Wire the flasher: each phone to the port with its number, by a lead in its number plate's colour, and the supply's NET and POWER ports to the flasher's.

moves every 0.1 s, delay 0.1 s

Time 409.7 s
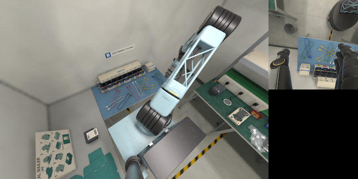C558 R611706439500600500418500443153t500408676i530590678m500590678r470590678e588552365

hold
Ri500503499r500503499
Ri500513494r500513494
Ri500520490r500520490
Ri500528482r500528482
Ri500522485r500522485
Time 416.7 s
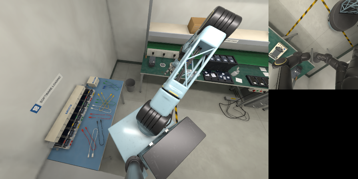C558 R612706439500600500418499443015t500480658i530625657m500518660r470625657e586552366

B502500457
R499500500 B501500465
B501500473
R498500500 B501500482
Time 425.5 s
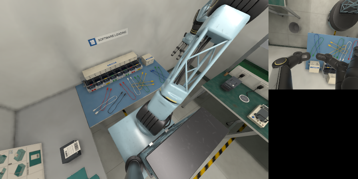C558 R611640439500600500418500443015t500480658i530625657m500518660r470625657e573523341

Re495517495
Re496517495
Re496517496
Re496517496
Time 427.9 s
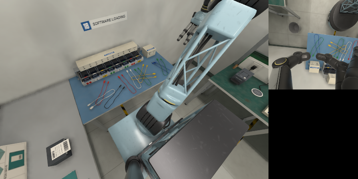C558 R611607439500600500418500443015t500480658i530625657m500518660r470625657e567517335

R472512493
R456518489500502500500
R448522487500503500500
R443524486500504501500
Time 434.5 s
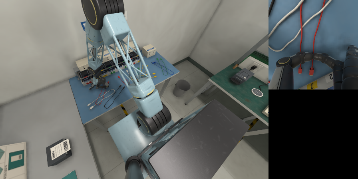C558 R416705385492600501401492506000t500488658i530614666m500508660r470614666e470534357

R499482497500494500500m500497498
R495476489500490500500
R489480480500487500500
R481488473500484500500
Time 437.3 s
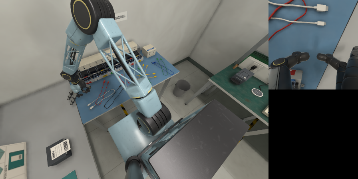C558 R380694360494600495428492432021t500477657i530624658m500521660r470624658e461538355

R500500500
hold
R505497504500502500500t500503500m500497500
R513492510500506500500t500503499i500499500m500495498r500499500
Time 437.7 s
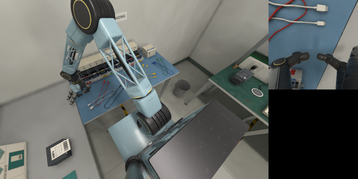C558 R381694360494600495427492432020t500477657i530624658m500521660r470624658e461538355

R524487519500512500500t500501500i500501499m500499500r500501499
R534484528500520500500t500502500i500501499m500497499r500501499
R540487533500527500500t500506498i500499500m500490496r500499500
R543492535500530500500t500499500i500503497m500500501r500503497
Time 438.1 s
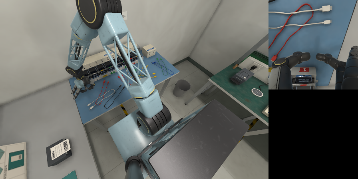C558 R392688369493600497414492449014t500480657i530622660m500517659r470622660e468532354

R544500535499530500500t500499501i500505496m500503502r500505496
R544506536499529500500i500503497r500506495
R539509532500524500500i500505496r500505496
R530509524500516499500
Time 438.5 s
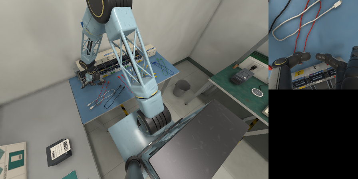C558 R410689384491600499401491490014t500480658i530622659m500517660r470624658e477527353

R519507515500509499500
R509504507
hold
Rr500502498
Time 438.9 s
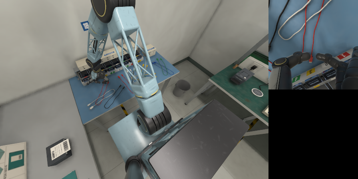C558 R416691389492600500400492502015t500480658i530625657m500518660r470623658e480527355

hold
R499504497500501500500
R498513490500503500500
R497520486501504500500
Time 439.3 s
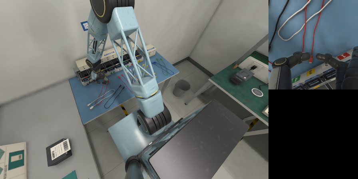C558 R416692388492600500400492503015t500479658i530625657m500518660r470623659e479528355

R497522487501503500500
R498520491500502500500
R500519495
R500515498
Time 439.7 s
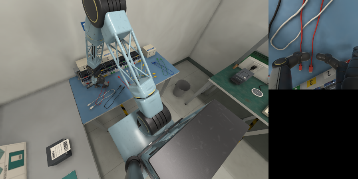C558 R415701383492600501401492507015t500479658i530625657m500518660r470623659e472531355

R500512499
R500508500
R500504500
hold
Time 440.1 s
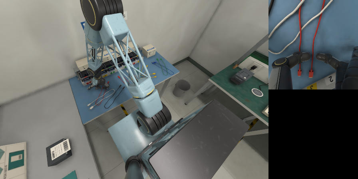C558 R415706383492600501401492507015t500480658i530625657m500518660r470623659e469534357

hold
Rt500504500m500497500r500502498
Rt500505500m500495500
hold
Rt500504500m500495500
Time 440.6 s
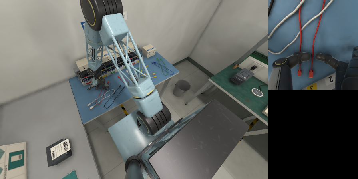C558 R415706383492600501401492507011t500481658i530625657m500516660r470622659e469535357

Rt500504500m500495500
Rt500504500m500495500
Rt500504500m500495500
Rt500504500m500495500
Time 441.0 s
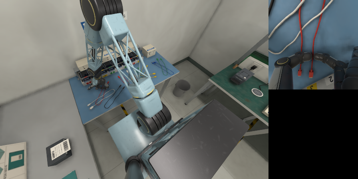C558 R415706383492600501401492507002t500485658i530625657m500510660r470622660e469534357

Rt500505500m500495500
Rm500495500
Rt500505499
Rt500506499
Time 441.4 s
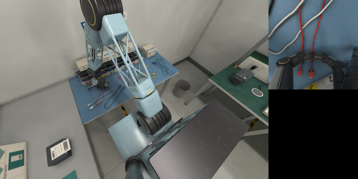C558 R415706383492600501401492507000t500488659i530625657m500507661r470622660e469534357

R501500500t500502498m500497498
R500499500t500507495i500497503m500488493r500501499
R500493500t500512491i500493506m500480486r500497502
R500485500t500516488m500475481r500493505
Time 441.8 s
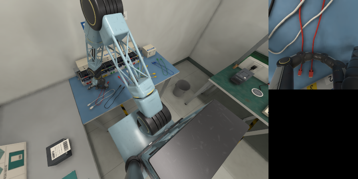C558 R415705383492600501401492507000t500488660i530624658m500507661r470621660e469534357

R501484500i500492506m500475482r500492506
R501491500i500492506r500495504
Ri500492506r500498501
Ri500492505
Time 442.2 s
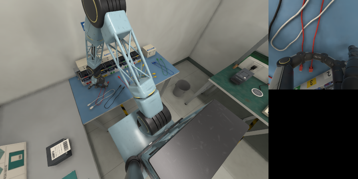C558 R415700383492600501401492506000t500489660i530614666m500507661r470609670e472531355

R500500500i500492505r500499500
Ri500492505r500495503
R495497493500497500500i500492505r500493504
R490493484500493500500i500493504r500493504
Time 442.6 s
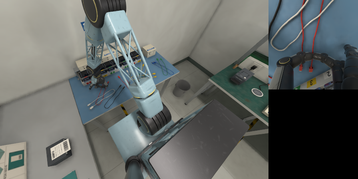C558 R415700383492600501401492506000t500489660i530605672m500507661r470606671e472531355

R484491477500489500500i500496502
R480492475500486500500r500496502
R477494476500483499500i500498500
R474496478500481500500i500498501r500497501
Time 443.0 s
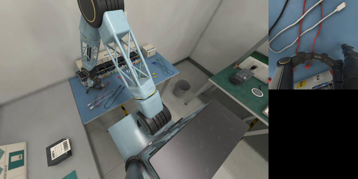C558 R408697374492600499401492489000t500489660i530599675m500506661r470600674e471529351

R472498480500480500500i500497501r500497501
R471501483500479500500i500497501e491511507
R469503485500479500500r500497501
R469506486500480500500
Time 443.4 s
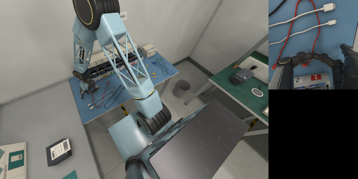C558 R396696366493600498409493460000t500489660i530595676m500506661r470597676e467532352

R470509487500481500500
R470512488500483500500
R473515491500486501500
R477516493500489501500
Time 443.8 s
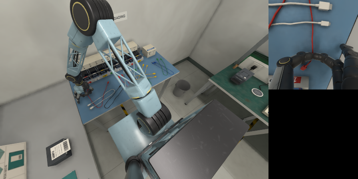C558 R384701360495600496422493438000t500489660i530595676m500506661r470595676e460539355

R487511495500494500500
R495504498
R500500500500500501500
hold
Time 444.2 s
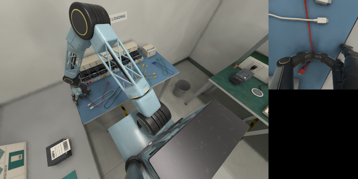C558 R379704359494600495427492432000t500489660i530594676m500506661r470594676e455545357

hold
R500500500
hold
hold
hold
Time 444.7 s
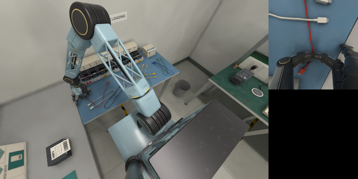C558 R379704359494600495427492432000t500489660i530595676m500506661r470594676e455544357

hold
Rt500515489i500502500m500477483r500502499
Rt500506493i500506497m500489490r500509496
Rt500494498i500515491m500506497r500522488
Rt500489500i500521487m500514499r500527483
Rt500488501i500521486m500517501
Rt500492500i500517488m500511502r500511491
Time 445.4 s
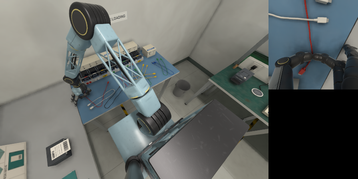C558 R379704359494600495427492432002t500485658i530608669m500510658r470614666e455544357

Rm500504501
hold
R500496500
R500488500
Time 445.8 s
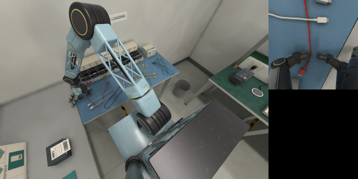C558 R379704359494600495427492432020t500477657i530625657m500521660r470624657e455544357

R500479500
R500476500
R500480500
R501489500
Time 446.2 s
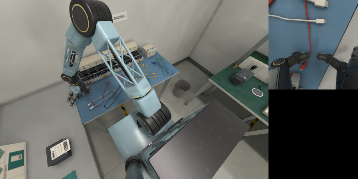C558 R379697359494600495427492432021t500477658i530625657m500521660r470625657e458540355

hold
hold
R504496493500489500500t500501500m500499500
R508493486500477500500t500502500m500498499
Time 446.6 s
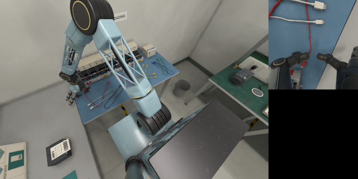C558 R379694359494600495427492432021t500477658i530625657m500521660r470625657e460539355

R510491484500469500500t500506498i500497502m500490496r500497502
R509492485500467499500t500501500i500499500m500499500r500499500
R509494486500466499500t500505498i500498502m500492497r500498502
R508495487500467500500t500500501i500502498m500503502r500502498
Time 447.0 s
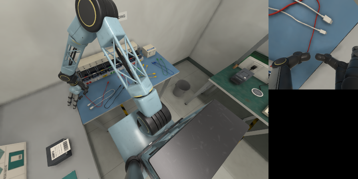C558 R382691353497600493460493409012t500480657i530622659m500515658r470622659e465538358

R508496488499467500500
R508496487499467499500
R509497487500466499500i500505496r500505496
R508498486500466500500i500505496r500505496
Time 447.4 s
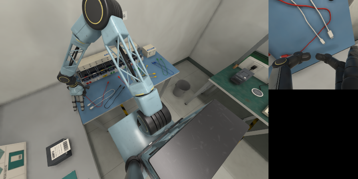C558 R386689348500600492508492401013t500481657i530620661m500517660r470620661e468539362

R509500485500467500500
R510502485500468499500
R510505483500469499500
R510507484500473500500
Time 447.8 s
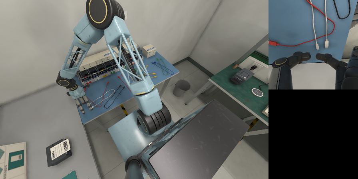C558 R390689342504600494554493416014t500480658i530624657m500518660r470624657e470541365

R507506490500483500500
hold
hold
R500500500
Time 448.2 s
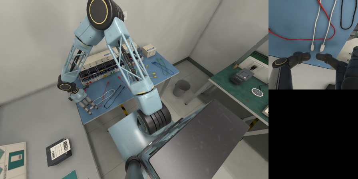C558 R393691338506600495574493433014t500480658i530625657m500518660r470625657e469543367

R501501500
R505508504499502500500
R510516508499504500500e502508509
R512521510500504500500e500510510
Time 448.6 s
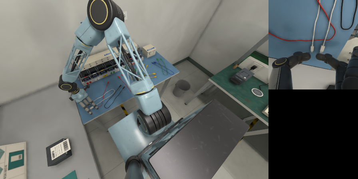C558 R394693339506600494573492432014t500480658i530625657m500518660r470625657e469543367

R509521507500503500500e498509507
R505518504
R503515503
R501512501
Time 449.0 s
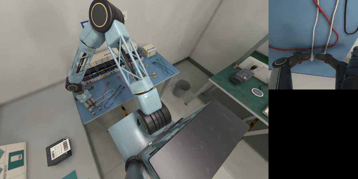C558 R397701341506600494570492429014t500480658i530625657m500518660r470625657e469547370

R501511500
hold
R500502500
hold
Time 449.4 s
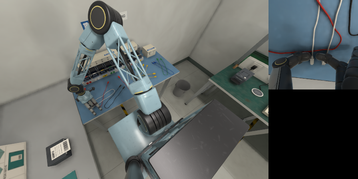C558 R398705341506600494570492429014t500480658i530625657m500518660r470625657e467550371

Rt500503500m500497500
Rt500505500m500495500
hold
Rt500504500m500495500
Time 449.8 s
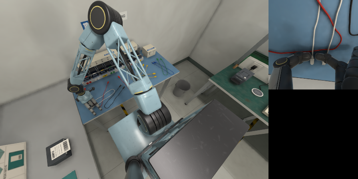C558 R397705341506600494570492429009t500483658i530625657m500515660r470625657e466550371

Rt500504500m500495500
Rm500495500
Rt500504500m500495500
Rt500504500
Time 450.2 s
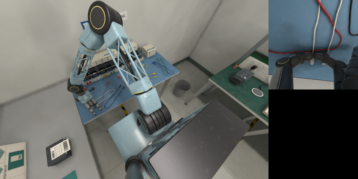C558 R397705341506600494570492429000t500487658i530625657m500509660r470625657e466550371

Rt500500499m500499500
Rt500503497i500498502m500493496r500498502
Rt500504497i500496503m500492496r500496503
Rt500505497i500495504m500492495r500495504
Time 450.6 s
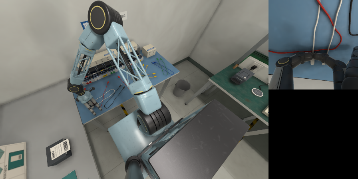C558 R397705341506600494570492429000t500487658i530624658m500508660r470624658e466550371

R500499500i500496504m500491495r500495504
R500497500t500506497i500493505r500493506
R500491500i500493506m500490494r500492506
R500483500t500507496m500489494r500495504
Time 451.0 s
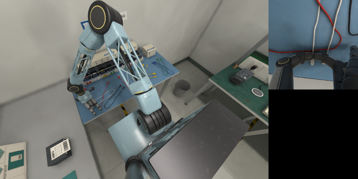C558 R397704341506600494570492429000t500488658i530617663m500508660r470617663e467549371

R501477500i500495503m500488493r500499501
R501475500t500508496i500501499r500498501
R500480500t500508495i500502499m500487492r500499501
Rt500509495i500497502
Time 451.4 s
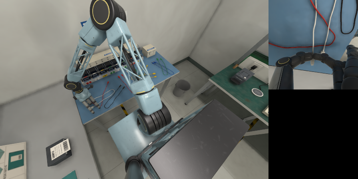C558 R397695341505600494570492429000t500488658i530613666m500508660r470613667e471544369

Ri500497502m500485491r500498501
Rt500509494i500499500r500501499
Rt500510494m500484490r500501499
R502497506500504500500i500506496m500483489r500497502
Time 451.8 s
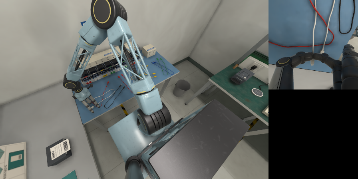C558 R397694341506600494570492429000t500488658i530607671m500508661r470612667e472543369

R504493516500512500500t500511493
R507490525500520499500i500504497m500482488r500495503
R509489530500527499500t500512493m500481488r500497502
R509491531500531499500t500512492m500481487r500497502
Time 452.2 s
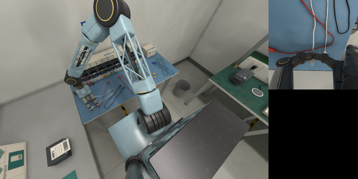C558 R399691349505600493554491416000t500488658i530611668m500508660r470608670e476541369

R509493529500533499500t500513492i500497502m500480486r500496502
R509495527499532499500i500495503m500479486
R508497526499532499500
R508498526500532499500t500514491i500496503m500478485r500495502
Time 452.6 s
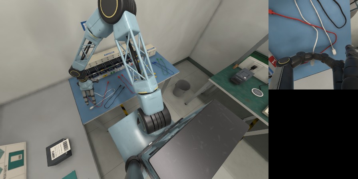C558 R403688360503600491510490401000t500488658i530608670m500508661r470604672e482537367

R508499526500532498500i500495503m500477484r500494503
R508500526499532499500t500515490i500496502m500476483r500494503
R508502526499533499500i500500499r500495502
R509503527499532499500i500499500
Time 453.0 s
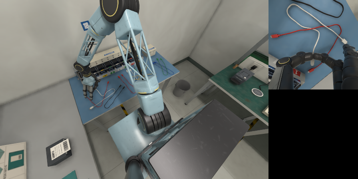C558 R406688371500599489463490408000t500488658i530603673m500508661r470598675e484535366

R508504528499532500500i500496502
R509507533499531500500i500493503r500499501
R508510538499529500500
R502510538500522500500i500495502
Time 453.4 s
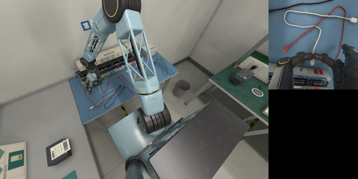C558 R409691384495599488426489434000t500488658i530599675m500508661r470595676e486535367

R495507533
R492504522
R495502511500500500500
hold
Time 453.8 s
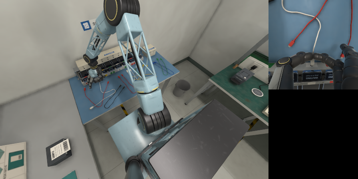C558 R408693396494599489417489446000t500488658i530596676m500508661r470595676e485540372

R500499499501500500500
R500500499
hold
R499500502
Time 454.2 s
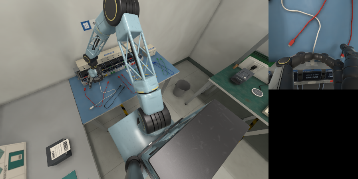C558 R408693396494599489417489446000t500488658i530595676m500508661r470595676e485540372

R496500505499499500500
R494500507498499500500
R494500508498499500500
R494500507
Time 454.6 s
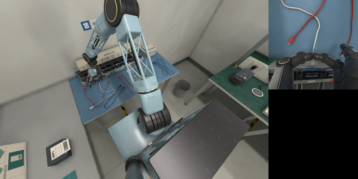C558 R406693398494599488417488445000t500488658i530595676m500508661r470595676e484541373

R495501505499500500500
R497502504
R498503503
R498501503500498500500
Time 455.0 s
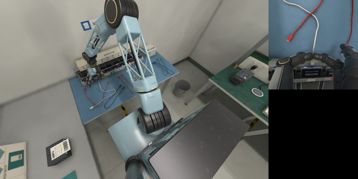C558 R404694400494599486417488445000t500488658i530595676m500508661r470595676e484544375

R497499504500497500500
R497498505501496500500
R496499505501496500500
R495499506500496501500e502505506
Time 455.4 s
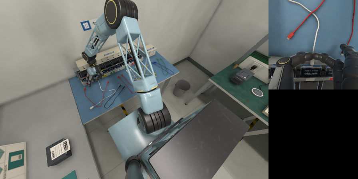C558 R404694401495599486420488441000t500488658i530595676m500508661r470595676e483545376

R495499507500497501500e502506507
R495498508
R495498506501499500500
R497499504
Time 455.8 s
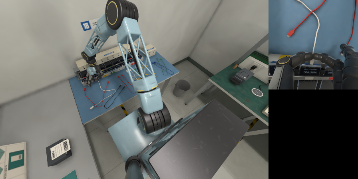C558 R403694402495599486422488439000t500488659i530595676m500508661r470595676e484547378

hold
R498499504
R499499502
R500499500
